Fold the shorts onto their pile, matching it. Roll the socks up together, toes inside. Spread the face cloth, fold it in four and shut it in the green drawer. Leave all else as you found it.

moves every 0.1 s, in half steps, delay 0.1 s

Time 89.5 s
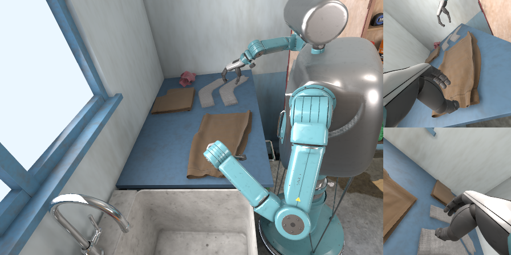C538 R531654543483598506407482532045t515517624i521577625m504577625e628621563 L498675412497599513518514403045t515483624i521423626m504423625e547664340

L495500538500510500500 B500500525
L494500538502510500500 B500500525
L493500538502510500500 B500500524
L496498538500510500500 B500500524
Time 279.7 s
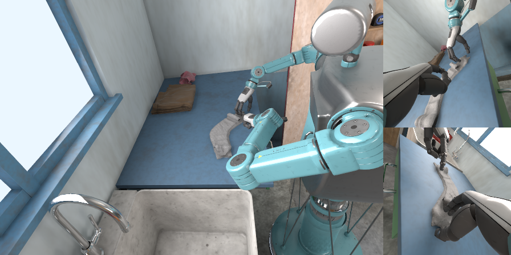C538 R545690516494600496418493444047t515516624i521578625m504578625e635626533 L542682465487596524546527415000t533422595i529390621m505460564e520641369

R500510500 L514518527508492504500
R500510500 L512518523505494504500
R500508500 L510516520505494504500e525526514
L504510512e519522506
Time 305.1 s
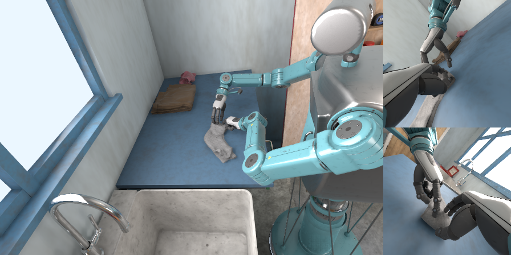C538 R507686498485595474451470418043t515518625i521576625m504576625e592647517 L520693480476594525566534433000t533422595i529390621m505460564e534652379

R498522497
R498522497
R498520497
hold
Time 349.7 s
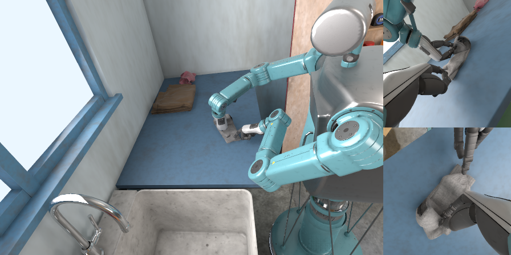C538 R509686496491553584505585447000t516537626i522551626m505549625e566631507 L537693457481598508590520461000t533422595i529390622m505460564e538657377

R503500500500504500500 L499474488500506500500
R504500502500510500500 L497474485499510498500
R507500502500516500500 L495472479498514497500
R509502506500518500500 L493472473498518497500
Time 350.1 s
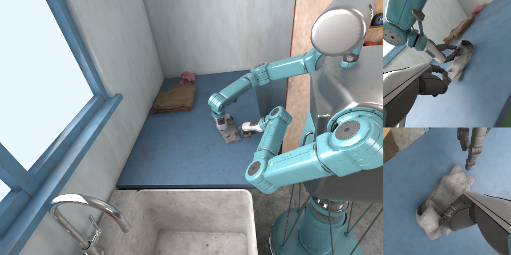C538 R510686496496553584502585447000t516537626i522551626m505549625e566632507 L537687454483598509587520455000t533422595i529390621m505460564e535656374

R512502506500518500500 L488470467498518497500e463482460
R515500507500518500500 L486470461498518497500e464480454
R518500507500518500500 L485472456498518497500e467480448
R518502507500518500500 L484474455498518497500
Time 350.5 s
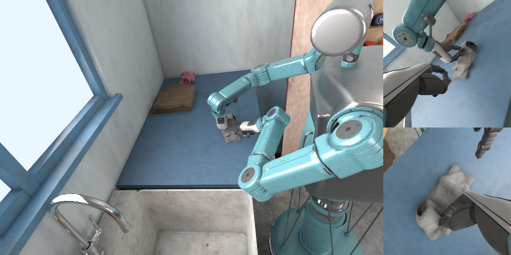C538 R513687497508554584495584447000t516537626i522551626m505549625e566632507 L534681447486599510581517443000t533422595i529390621m505460564e528653366

R518502507500520500500 L484474455498518497500
R516502505502520499500 L484476455496518495500
R515502504502520499500 L484476457496518495500
R513502501500518500500 L482478459496516498500
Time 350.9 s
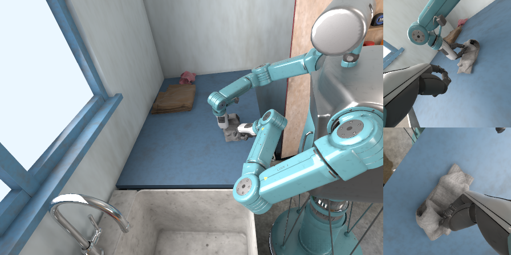C538 R517687499520553582488585448000t516537626i522551626m505549625e567633508 L531675437490599510573514433000t533422595i529390621m505460564e522649353

R511502502500518500500 L481480460496514498500
R511504502500518500500 L479482461498514497500
R511504502500518500500 L477484462498514497500e486468443
R511504502500518500500 L477484462496514498500
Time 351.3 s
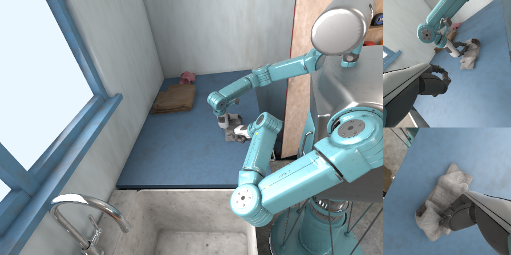C538 R520688499531553579481585450000t516537626i522551626m505549625e568634508 L527671428493599509565511425000t533422595i529390621m505460564e519644341

R510504500500518500500 L479486464496512498500
R510504500500516500500 L479488464498512497500
R509502499500514500500 L478488466498512497500
R507502500500512500500 L480490470498510497500
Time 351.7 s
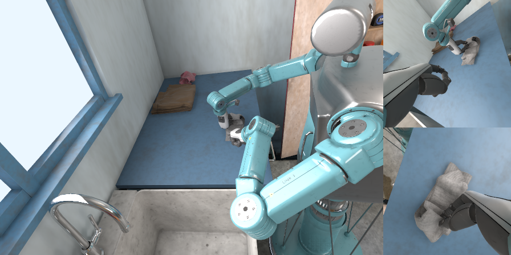C538 R523688499541553574475585453000t516537626i522551626m505549625e569635508 L522668420495600507557509418000t533422595i529390621m505460564e517637329

R506502501500510500500 L485494479499508498500
L492498489
hold
hold
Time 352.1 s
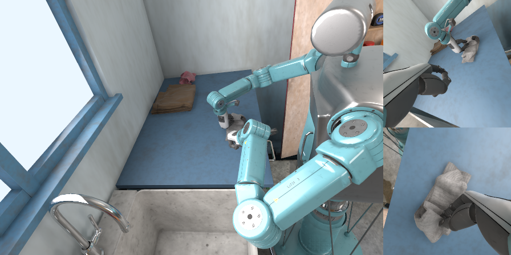C538 R524689499545553572472585455000t516537626i522551626m505549625e569636508 L520667416496600506553507416000t533422595i529390621m505460564e518634322

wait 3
R500500500498500501500t504539480i496476488m500492495
R500500500497500502500t501516493i499499499m499507500
R500500500497500502500t500488499i499520500m499520501
R500500500497500502500t500476499i500527500m499525501
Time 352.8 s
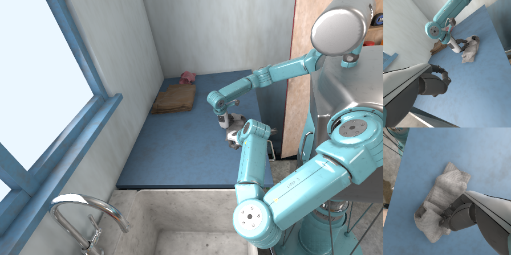C538 R524689499544554571471584454000t516538625i522551626m505550625e570636509 L520667416496600506553507416000t533422595i529390621m505460564e518634322

R501498502495500504500t500470500i499527498m499522500
R500500500495500504500t500481500i499519498m500521500
R500504500494500502500t500494500i499516499m500520500
R499506498496500501500i500514499m500519500
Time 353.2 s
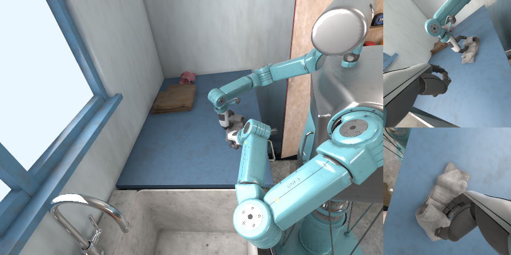C538 R524688499543557570469582452042t515514624i521573624m504570624e571635510 L520667416496600507553508416000t533422595i529390621m505460564e518634322

R500506500496500501500i500514500m500518501
R502508499494500502500t500501500m500518501
R502508499494500502500i500512501m500517502
R499508498496500501500m500516502
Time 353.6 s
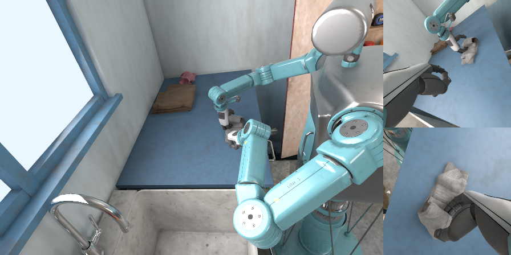C538 R524687499542561567467579448049t515514625i521579624m504577623e572635512 L520667416496600506553507416000t533422595i529390621m505460564e518634322

R499506498496498501500m500515502
R499506498496498501500i500509501m500514502
R500504497492498503500
R500500497491500504500m500511502
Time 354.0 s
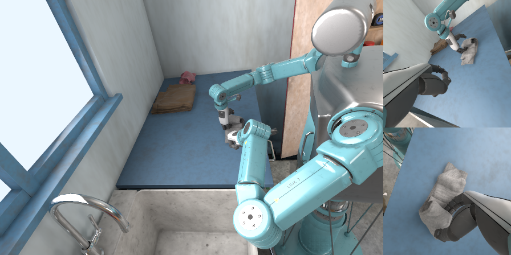C538 R524686498540565565466576445053t515514624i521582625m504582624e573635513 L520667416496600506553507416000t533422595i529390621m505460564e518634322

R499496496489498505500i501506501m500509502
R496492495488498507500i501504501m500506502
R498486497486498508500i501501500m500503501
R500482500484498509500i500498500m499499500
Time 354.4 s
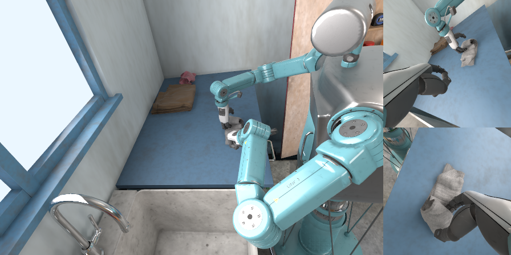C538 R523685497536572560463570439059t515514624i521587626m504589627e576635515 L520667416496600506553507416000t533422595i529390621m505460564e518634322

R504478505478496511500i500495500m500495499e530488528
R507472510473494514500i500494500m500491499
R509466516470494517500m500492499
R510466517469496515500i500497499
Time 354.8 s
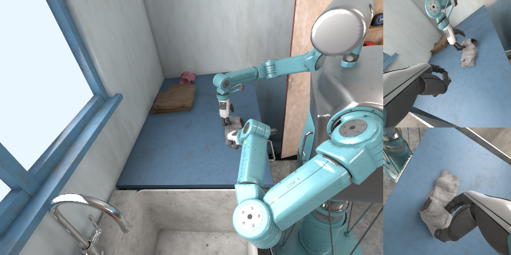C538 R523680498528583549460556428055t515514624i521583626m504585626e582633521 L520667416496600507553507416000t533422595i529390621m505460564e518633322

R511468519469496515500m500497499
R511472522469494515500
R512482523471494514500
R512490523471496514500
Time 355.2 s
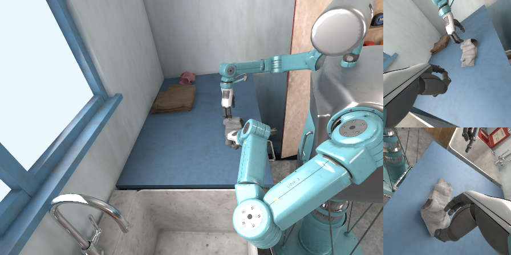C538 R525674501515595529457532416050t515514625i522580625m504579625e593631527 L520667416496600507553507416000t533422595i529390621m505460564e518633322

R515496524471496514500
R515498524472496513500
R513500525472496513500
R513500525472496513500
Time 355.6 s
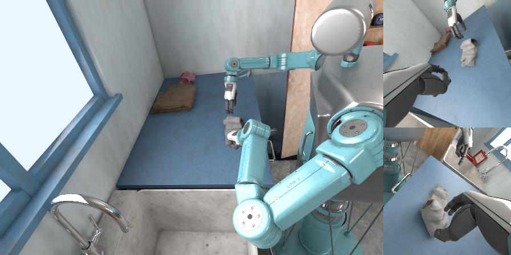C538 R528672505504600508458509410050t515514625i522580625m504579625e602631530 L520667416496600506553507416000t533422595i529390621m505460564e518633322

R514502527474496512500
R516502528474496512500
R516502528475496510500
R514502527477496509500
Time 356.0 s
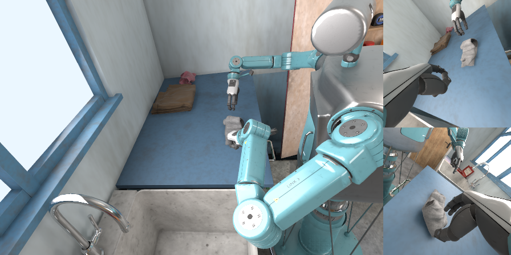C538 R530672510495599487461486409050t515514625i522580625m504579625e609632531 L520667416496600506553507416000t533422595i529390621m505460564e518633322

R514502527477496509500
R516502525477496509500
R515502524479496508500
R513502521482498506500
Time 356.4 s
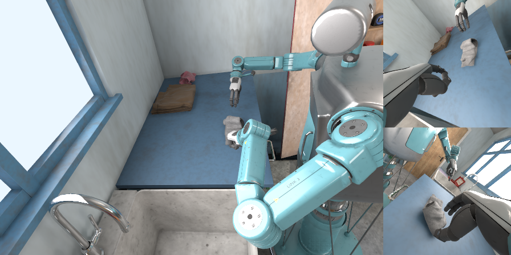C538 R534672515488595470465467412050t515514625i522580625m504579625e611634531 L520667416496600506553507416000t533422595i529390621m505460564e518633322

R507500512490500503500
hold
R500500500
hold
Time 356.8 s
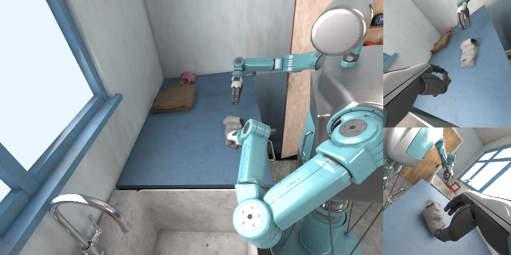C538 R535672518486591461467459415050t515514625i522580625m504579625e610635530 L520667416496600506553507416000t533422595i529390621m505460564e518633322

hold
Rt516506501i500510500m500505501
Rt542529493i502530496m500521502
Rt553552477i504552481m500544497
Rt538568460i504548477m500561482
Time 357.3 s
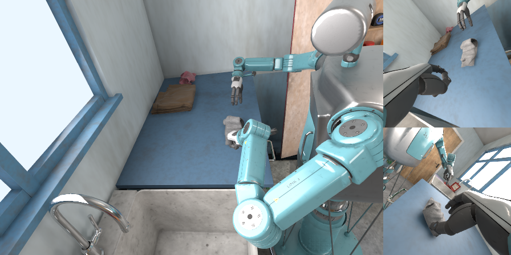C538 R535672518486591462467459415053t542527624i522598624m504591627e610635530 L520667416496600506553507416000t533422595i529390621m505460564e518633322

Rt505566454i503532479m501548480
Rt487545467i502516486
Rt488521483i501508492m500510491
Rt492508494m500507493
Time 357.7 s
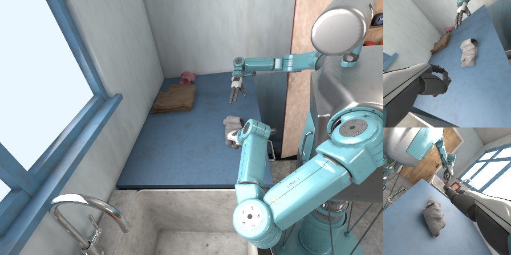C538 R535672518486591462467459415030t563599576i526641600m505647608e610635530 L520667416496600506553507416000t533422595i529390621m505460564e518633322

R500504500500498500500t495504498m500506494
R496516495498496501500
R491532491497494502500t497501501
R489540488494492502500
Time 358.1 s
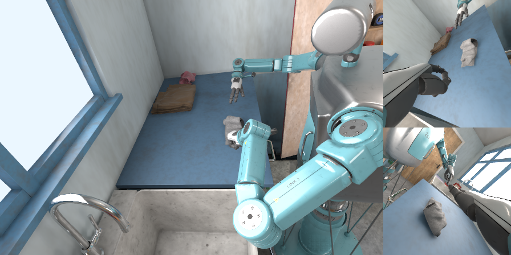C538 R535675517486591461469458415029t557605573i527643597m504653602e609636529 L520667416496600506553507416000t533422595i529390621m505460564e518633322

R489540488494492502500t501499501
R489540488496492501500t501499501
R491542487496490501500t500500501
R490540490494490502500
